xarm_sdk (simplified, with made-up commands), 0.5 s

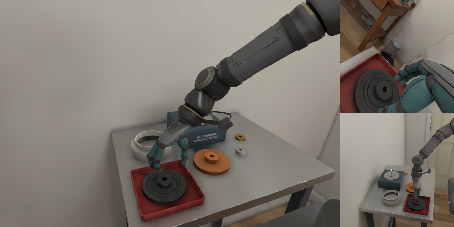R 375 133 69, 0 0 -100, -4 100 0, 56, tips 12 4 105, 18 73 106, 3 73 106. Base. Camera 25 270 374, 85 -33 -41, -35 -94 2
arm.set_servo_cartesian([375.4, 133.1, 69.3, -179.8, 0.0, -177.7])
arm.set_gripper_position(596)
arm.move_thumb(12.5, 3.9, 105.0)
arm.move_index(17.6, 73.0, 105.8)
arm.move_middle(3.0, 73.0, 105.7)
base.move(0.0, 0.0, 0.0)

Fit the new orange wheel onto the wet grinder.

arm.set_servo_cartesian([411.8, 15.0, 70.6, -179.9, 0.1, -195.4])
arm.set_gripper_position(824)
arm.move_thumb(12.5, -6.7, 104.9)
arm.move_index(17.6, 85.0, 105.7)
arm.move_middle(3.0, 84.2, 105.6)
base.move(0.0, 0.2, 0.0)
